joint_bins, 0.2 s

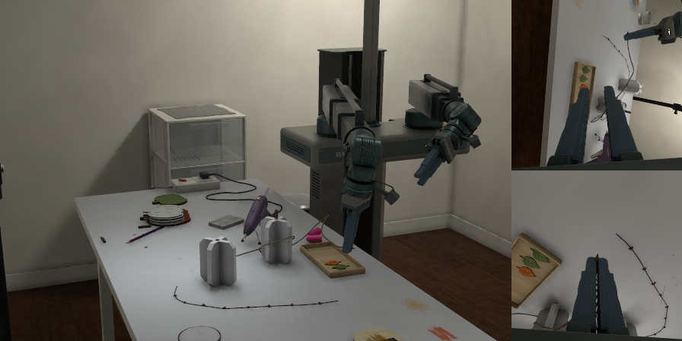R joints 22 172 172 -8 -95 122, 708 -475 865, -13 -9 -99, 58 -81 -1, 1. L joints -20 35 26 48 -58 -154, 550 -175 965, 28 -77 -57, 20 -53 82, 18. Torso joints 612. Camera 2071 -1219 1446, -91 34 -25, 35 93 -1

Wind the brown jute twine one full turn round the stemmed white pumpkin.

129 135 135 137 130 155 0 128 128 128 128 128 128 56 128
